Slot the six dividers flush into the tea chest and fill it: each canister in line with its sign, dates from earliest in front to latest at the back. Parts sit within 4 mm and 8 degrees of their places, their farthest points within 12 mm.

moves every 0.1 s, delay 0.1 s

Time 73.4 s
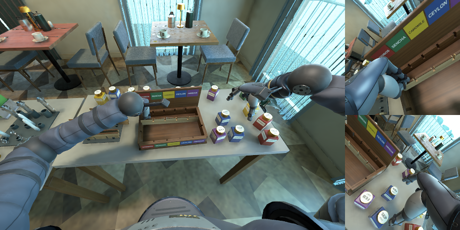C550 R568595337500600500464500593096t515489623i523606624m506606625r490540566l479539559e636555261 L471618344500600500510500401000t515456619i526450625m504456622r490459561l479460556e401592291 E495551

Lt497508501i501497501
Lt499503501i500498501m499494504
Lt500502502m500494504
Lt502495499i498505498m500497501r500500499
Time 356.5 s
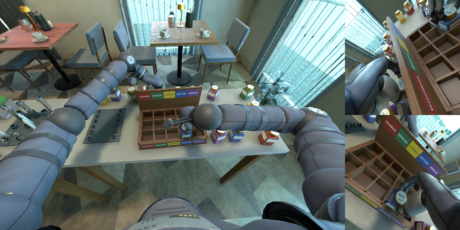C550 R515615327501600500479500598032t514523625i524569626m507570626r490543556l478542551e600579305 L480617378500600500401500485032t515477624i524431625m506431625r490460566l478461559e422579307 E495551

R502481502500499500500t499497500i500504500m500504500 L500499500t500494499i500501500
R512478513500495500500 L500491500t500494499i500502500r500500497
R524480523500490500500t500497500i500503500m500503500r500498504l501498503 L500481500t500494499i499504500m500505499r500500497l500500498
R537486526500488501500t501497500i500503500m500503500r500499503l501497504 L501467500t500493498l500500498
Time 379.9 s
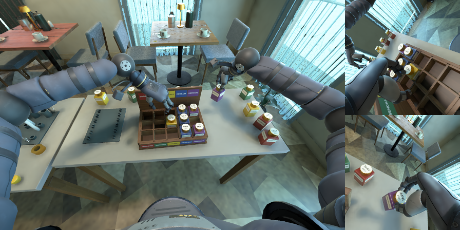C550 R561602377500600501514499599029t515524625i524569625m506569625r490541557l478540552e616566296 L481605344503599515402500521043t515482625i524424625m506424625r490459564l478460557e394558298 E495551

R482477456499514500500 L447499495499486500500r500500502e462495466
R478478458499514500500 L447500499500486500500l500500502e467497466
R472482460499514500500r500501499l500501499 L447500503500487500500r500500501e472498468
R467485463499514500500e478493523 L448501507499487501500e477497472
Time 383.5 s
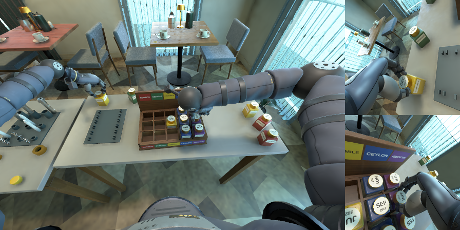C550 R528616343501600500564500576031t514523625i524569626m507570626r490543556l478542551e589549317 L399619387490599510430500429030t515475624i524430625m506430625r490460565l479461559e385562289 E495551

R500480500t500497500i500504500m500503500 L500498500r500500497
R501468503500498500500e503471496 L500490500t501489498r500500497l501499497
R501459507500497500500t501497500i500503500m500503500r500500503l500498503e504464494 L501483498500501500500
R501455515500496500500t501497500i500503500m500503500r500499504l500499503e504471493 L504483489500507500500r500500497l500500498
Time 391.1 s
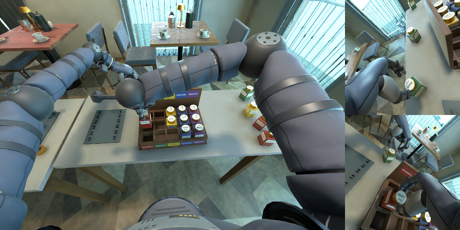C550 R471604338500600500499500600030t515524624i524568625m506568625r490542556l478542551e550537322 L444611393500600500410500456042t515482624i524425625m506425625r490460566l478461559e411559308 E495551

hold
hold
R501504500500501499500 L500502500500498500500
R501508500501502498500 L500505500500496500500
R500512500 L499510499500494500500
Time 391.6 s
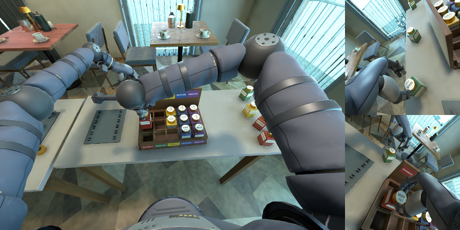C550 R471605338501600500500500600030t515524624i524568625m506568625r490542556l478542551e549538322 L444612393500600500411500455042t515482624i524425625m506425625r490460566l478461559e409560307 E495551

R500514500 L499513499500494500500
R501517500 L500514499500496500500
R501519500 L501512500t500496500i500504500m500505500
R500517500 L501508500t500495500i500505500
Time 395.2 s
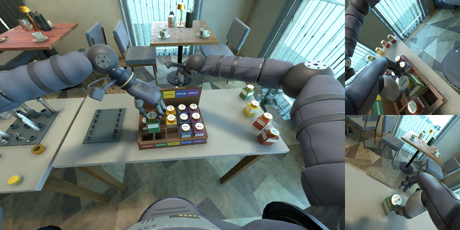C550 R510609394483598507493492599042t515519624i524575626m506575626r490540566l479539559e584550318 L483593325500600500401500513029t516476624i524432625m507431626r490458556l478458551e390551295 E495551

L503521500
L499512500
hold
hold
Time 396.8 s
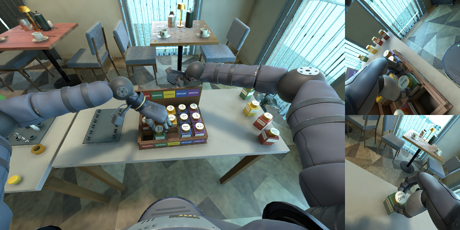C550 R510617393482598507493492599032t515522624i524568626m506569625r490540566l479539559e584555318 L487615325501600504401500516030t515476624i524432625m507431626r490458556l478458551e392562296 E495551

Rt501513498i499495499l501500497 L500498499t500501500i500499500m500499500r500501500
R500500500t501511498r500500497 L500491499t500502500i500498500m501498500r500501500
R500498500i499494499r500500497l501501498 L499483500t500503500i500496500m500497500e498488500
R500491500500501500500m500494498l500500498 L493474500500496500500m500497500
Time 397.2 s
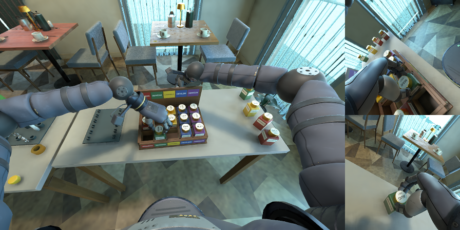C550 R510617393482598507493492599030t515524624i524568625m507569625r490540563l479539556e584555318 L487614325501600504401500516033t515478625i524430625m507430626r490458556l478458551e392562296 E495551

R498482499500503500500r500500497l500500498 L485469499499491500500t500503500i500497500m500496500r500501502l500501501
R493470498501505500500r500500497l500500498 L473470499499489500500t500503500i500497500m500496500r500501504l500501503
R486460497501507500500 L462475499499488500500l500501503
R480456495500509500500r500501498l500501498 L456481498499487500500r500501506l501501505
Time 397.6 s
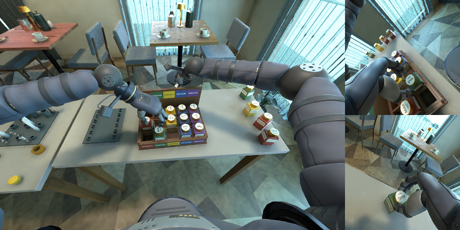C550 R508608393482598509499491600030t515524624i524568625m507569625r491540559l479540554e582549319 L478600325501600503400501503041t515481625i524426625m507425626r490459559l478460553e382554288 E495551

R476456492499511500500 L454486498499488500500e472492464
R474456489500512499500 L453489499499488500500r500500504l500500503e474493463
R473458486500512499500r499501499l500501499 L453492499499488501500r500500502l500500502e478497463
R472461481500513500500 L453495499499488501500r500500502l500500502e480500463
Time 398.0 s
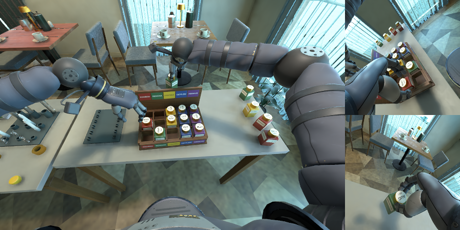C550 R498590390484598511515491598030t515524624i524568625m507569625r491541558l479541552e571539321 L458595325500600502401501483043t515482625i524425625m507424626r490460564l478460557e371552271 E495551

R473462477500513500500 L453497499499488500500e482499462
R475466472500514500500t500511498r500501499 L457500499499487500500e486500465
R478468467500516500500 L464502499499488500500l501501501e489501470
R484474461500517500500 L476503499499490500500e494501480
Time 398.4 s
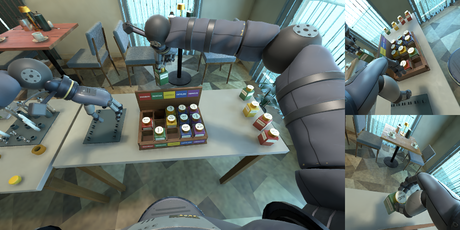C550 R488575381486598514533491594030t515524624i524568625m507569625r490542557l478542551e562531321 L440594324500600501406501467043t515482625i524425625m507424626r490460566l478460559e366552259 E495551

R490480458499517500500 L488504500499493500500e496500489
R497491457499517500500e484482493
R502504458500517499500e486479491 L501500500500499501500
R505522468499515499500e487483492
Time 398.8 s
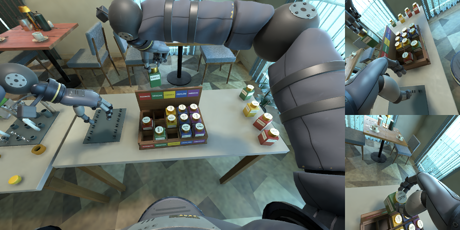C550 R483567361490598518559491580030t515524624i524568625m507568625r490542556l478542551e551521317 L433595324501600500410500457043t515482625i524425625m507424626r490460566l479461560e364552253 E495551

R505537479499513500500e488498498 L500500500
R503547490499508500500
R502551498
R501549501
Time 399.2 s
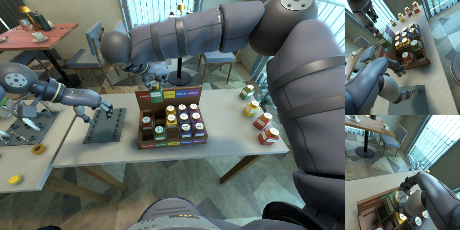C550 R484580353494598519570491570030t515524624i524568625m507568625r490542556l478542551e548522318 L433595324500600500410500457043t515482625i524425625m507424626r490460566l479461560e364552254 E495551

R500543499
R500533499
R500523499
R500511500
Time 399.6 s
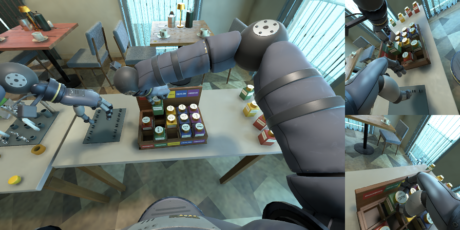C550 R484601353494598518570491570030t515524624i524568625m507568625r490542556l478542551e545533321 L433595324500600500410500457043t515482625i524425625m507424626r490460566l479461560e364552253 E495551

R500503500
hold
hold
R501504500500499501500
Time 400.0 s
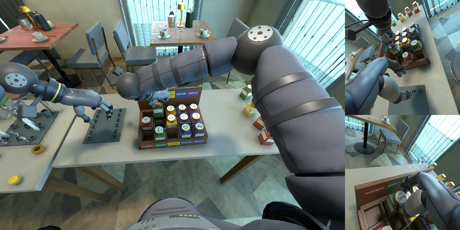C550 R484602353494598518570491570030t515524624i524568625m507568625r490542556l478542551e545533321 L433595324500600500410500457043t515482625i524425625m507424626r490460566l479461560e364552253 E495551

R502508501
R502512501500499501500
R501513501
R500517500
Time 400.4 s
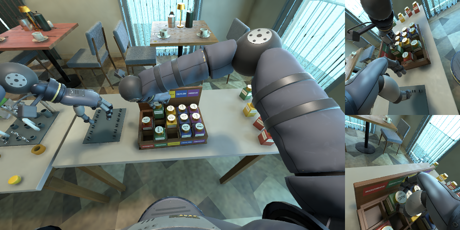C550 R484607353492598518569492572030t515524624i524568625m507568625r490542556l478542551e546536321 L433595324500600500410500457043t515482625i524425625m507424626r490460566l479461560e364552253 E495551

R500519500
R500516500
R500512500
R500506499
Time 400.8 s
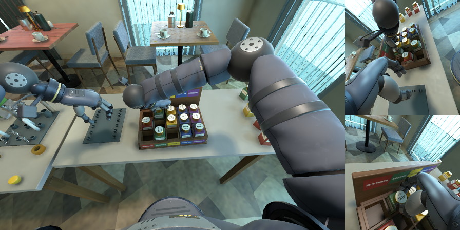C550 R485614353492598518570492571030t515524624i523568625m507568625r490542556l478542551e545540322 L433595324500600500410500457043t515482625i524425625m507424626r490460566l479461560e364552253 E495551

R500503499t501509498i500496499m499496499
R500500499t500503500i500499500m500499500
R500498499t500499500i500501500m500501500
R503492497499500500500t500498500i500502500m501502500
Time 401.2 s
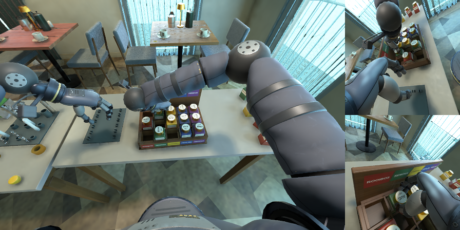C550 R484615353492598518569492572031t514523625i524568626m506569625r490542556l478542551e544540322 L433595324500600500410500457043t515482625i524425625m507424626r490460566l479461560e364552253 E495551

R509486496498500499500t500497500i500503500m500503500
R520484494
R531485491498500499500t500497500i500504500m500504500r500500503l500499501
R541487490498501499500i500504500m500504500r500499504l500498505
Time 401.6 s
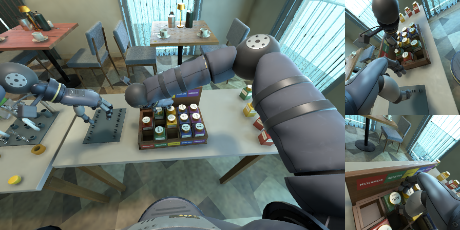C550 R491610351493598516569493572037t514520625i524571626m507572625r490542556l478542551e553535322 L433595324500600500410500457043t515482625i524425625m507424626r490460566l479461560e364552253 E495551

R547490491498501499500r500497505l500499504
R550493492498500499500r500499505l500499503
R551494493497500499500t501499500r500500504l500500502
R551495495r500501503
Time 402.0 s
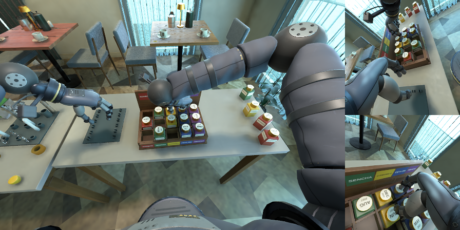C550 R511606347494599514570494572042t514519624i524575626m507576625r490540562l478540556e573530319 L433595324500600500410500457043t515482625i524425625m507424626r490460566l479461560e364552253 E495551

R552497497498500499500r500500502l501500502
R552499499498500499500r500500502
R551499501498501499500l500500502
R551499503498501498500r500500501
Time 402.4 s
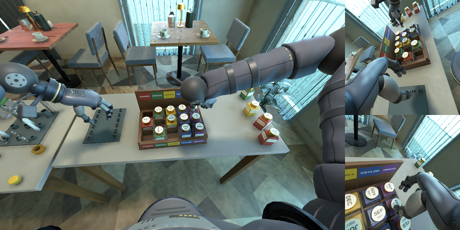C550 R531604345495599511570496572043t515518624i524575626m507576625r490540565l479540558e590530313 L433595324500600500410500457043t515482625i524425625m507424626r490460566l479461560e364552253 E495551

R551500504l500500501
R551500506498500499500e542503469
R552501507l501499501e538504467
R551502510499500499500
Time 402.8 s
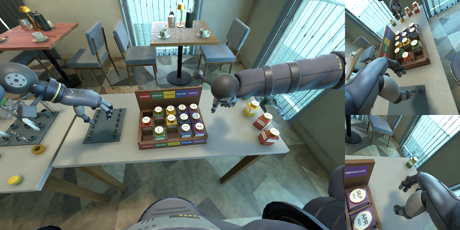C550 R556605347496600508570497571043t515518624i524575626m507576625r490540566l478540559e613532297 L433595324500600500410500457043t515482625i524425625m507424626r490460566l479461560e364552253 E495551

R550502511498500499500e532516468
R550502513e527520470
R550504515499501499500
R549504517498501499500
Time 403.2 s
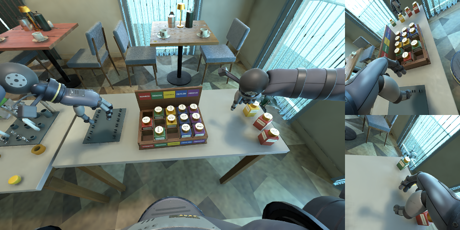C550 R578606352497600505570498571043t515518624i524575626m507576625r490540566l479539560e626538283 L433595324500600500410500457043t515482625i524425625m507424626r490460566l479461560e364552253 E495551

R547504518498500499500
R544504519499500498500
R540505519499500498500
R530506516498501499500e501508500
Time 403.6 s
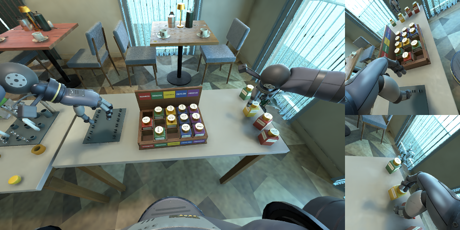C550 R598608360499600502570499571043t515518624i524575626m507576625r490540566l479539560e629542277 L433595324500600500410500457043t515482625i524425625m507424626r490460566l479461560e364552253 E495551

R519505511498501499500
R509503506
hold
R500500499
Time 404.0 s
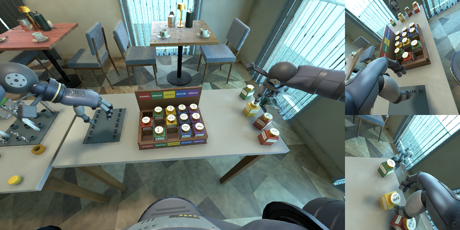C550 R606609364500600500571500571043t515518624i524575626m507576625r490540566l479539560e629543278 L433595324500600500410500457043t515482625i524425625m507424626r490460566l479461560e364552253 E495551

hold
hold
hold
R499507500500498500500
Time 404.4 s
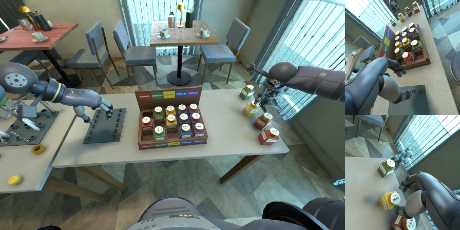C550 R606609364500600500571500571043t515518624i524575626m507576625r490540566l479539560e629543278 L433595324500600500410500457043t515482625i524425625m507424626r490460566l479461560e364552253 E495551

R499515501500497500500
R500517501
R501514500t500504500i500495500m500495500
R500510500t500505500i500494500
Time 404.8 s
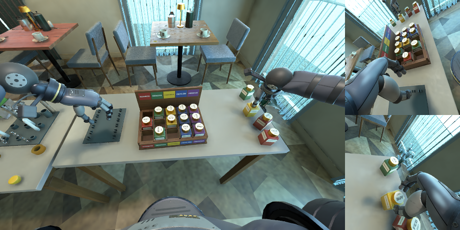C550 R606616364500600500569500573041t515519624i524574626m507575626r490540566l479539560e629545279 L433595324500600500410500457043t515482625i524425625m507424626r490460566l479461560e364552253 E495551

R500505500t500505500i500494500m500494500
R500502500t500505500i500494500m500494500
Rt500504500i500494500m500494500
Rt500501499i500498499m500499499
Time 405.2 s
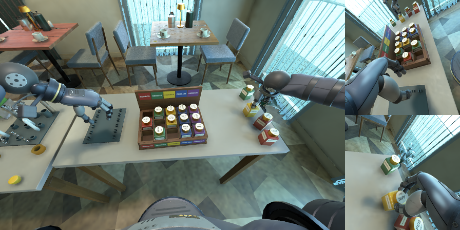C550 R606617364500600500569500573031t515522625i524568626m507568626r490540566l479539560e629545279 L433595324500600500410500457043t515482625i524425625m507424626r490460566l479461560e364552253 E495551

Rt500507499i499498499m500498499r500500499l500500499
Rt501512497i499497498m499497498r500500497l500500497
Rt501513498i499495499m499496499l501500497
Ri499494498m500494498r500500497
R500498500i499493499r500500497l501501497
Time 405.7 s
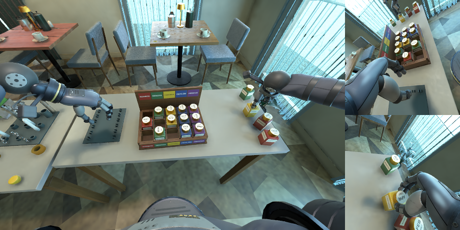C550 R606617364500600500569500573030t515524624i524568625m506569625r490540563l479539557e629545279 L433595324500600500410500457043t515482625i524425625m507424626r490460566l479461560e364552253 E495551

R497492499m500494498
R492483497r500500497l500500498
R481476493500499500500t501512497r500500497l500500498
R470473488
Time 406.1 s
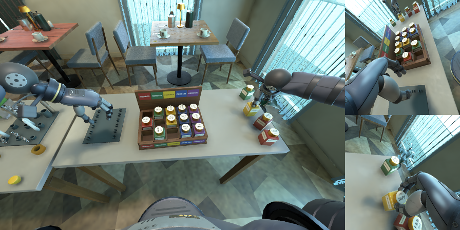C550 R603613363500600500569500573030t515524625i524568626m506568625r490540560l479539554e629544278 L433595324500600500410500457043t515482625i524425625m507424626r490460566l479461560e363552253 E495551

R462473486500499500500r500501497l500501498
R458475485e492486511
R455478484499499500500e489484515
R455480483r499501499l500501499e487485517
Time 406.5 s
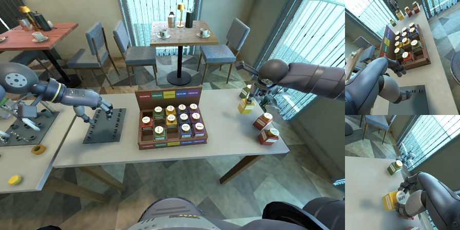C550 R587602357500600501568500574029t515524624i524568626m506568625r490541557l479540552e626539283 L433595324500600500410500457043t515482625i524425625m507424626r490460566l479461560e364552253 E495551

R454482483500499500500e485487519
R454483482e481485521 L500500499
R453484483r500501499l500501499e476483524
R453485483499499500500e473483525
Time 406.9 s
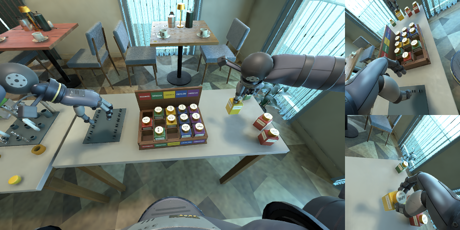C550 R569595351500600501567499574029t515524624i524568626m506568625r490542557l478541551e620534289 L433595324500600500410500457043t515482625i524425625m507424626r490460566l479461560e364552253 E495551

R452487482e470484525
R452489482e467484525
R452490482500499501500e464486524
R452490482e462486522
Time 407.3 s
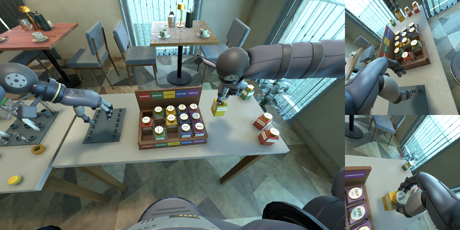C550 R548589343500600500566500575029t515524624i524568626m506568625r490542556l478542551e607527301 L433595324500600500410500457043t515482625i524425625m507424626r490460566l479461560e364552253 E495551

R452493482e455480519
R452494482499499500500e451476515
R451496482e449480513
R451500482500499500500e446480509
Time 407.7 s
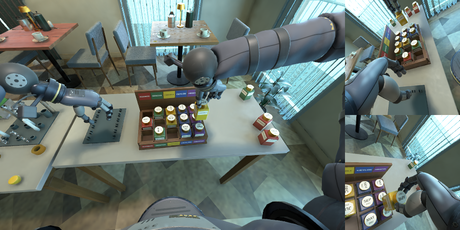C550 R524586334500600500565500576029t515524624i524568626m506568625r490542556l478542551e582517311 L433595324500600500410500457043t515482625i524425625m507424626r490460566l479461560e364552253 E495551

R453507482e446486507
R456514483500499500500e451499509
R468525488e462510510
R482533494500499501500
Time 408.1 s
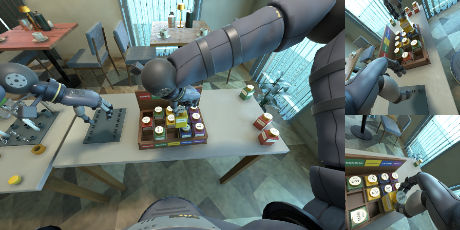C550 R504590327501600500564499577029t515524624i524568626m506568625r490542556l478542551e561515315 L433595324500600500410500457043t515482625i524425625m507424626r490460566l479461560e364552253 E495551

R493532497
R499523499
R501512500
hold
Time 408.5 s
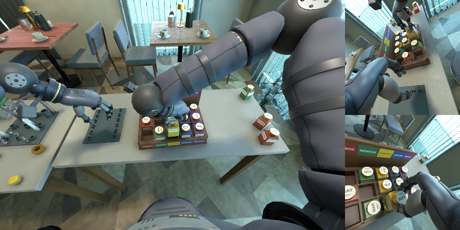C550 R501602326500600500564500577029t515524624i524568626m506568625r490542556l478542551e556521317 L433595324500600500410500457043t515482625i524425625m507424626r490460566l479461560e364552253 E495551

hold
hold
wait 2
R500504501500501500500 L495496498
R500508501501501500500 L489492495
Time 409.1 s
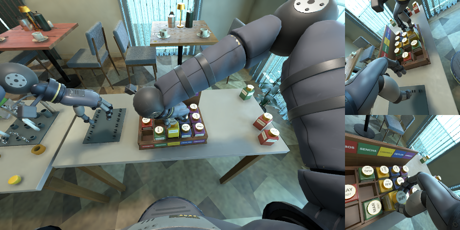C550 R501602326500600500564500577029t515524624i524568626m506568625r490542556l478542551e556521318 L433595324500600500410500457043t515482625i524425625m507424626r490460566l479461560e363552253 E495551

R500512501501501500500 L480493490
R500514500 L472495486
R500517499 L468499485
R500519499 L469503486500500500500
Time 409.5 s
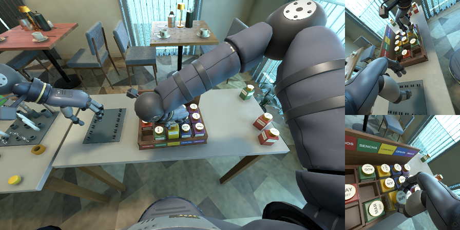C550 R501608327500600501565499576029t515524624i524568626m506568625r490542556l478542551e554525319 L423592320500600500410500457043t515482625i524425625m507424626r490460566l479461560e362552242 E495551

R500516500t500511497r500501500 L477506489
R501511501 L486507493
R501506500 L493505497
R500503499t500509499i500495499m500496499
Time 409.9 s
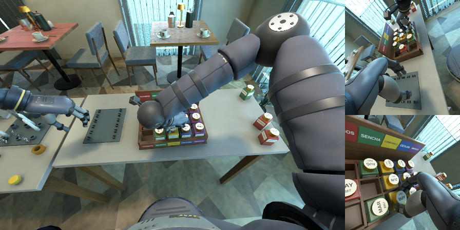C550 R501615327500600501565499576030t515524624i524567626m506568625r490543556l478542551e553528320 L414595316500600500410500457043t515482625i524425625m507424626r490460566l479461560e361552235 E495551

R499501499t500503500i500498500m500499500
R499498499t500499500i500501500m500501500
R499490499t501498500i500503500m500502500
R502481499500499500500t501497500i500503500m500503500
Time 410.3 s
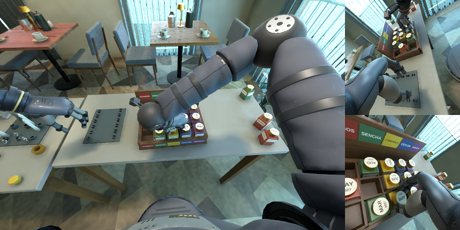C550 R501614326500600501565499576032t514522624i524568626m506569626r490543556l478542551e553528320 L414595315500600500410500457043t515482625i524425625m507424626r490460566l479461560e361552235 E495551

R514475502500497500500
R529475505500494500500t500498500i500505500m500504500r500500503l500499501
R541481507500493500500t500498500i500505500m500504500r500498506l501498505
R549488507499493500500r500499504l500498504
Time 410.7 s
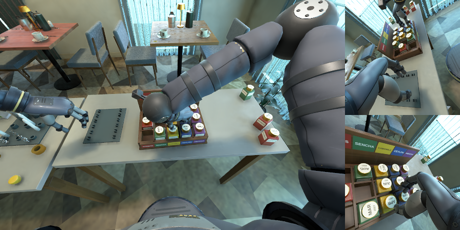C550 R509604328500600501560499580039t515519624i524573626m506573626r490543557l478541551e568521316 L414595316500600500410500457043t515482625i524425625m507424626r490460566l479461560e361552236 E495551

R552493508499494500500r500498505l501498506
R552496509500495500500r500499504e560497477
R552498508500495500500r500498503l501499504e558500472
R552499508500495499500r500500502
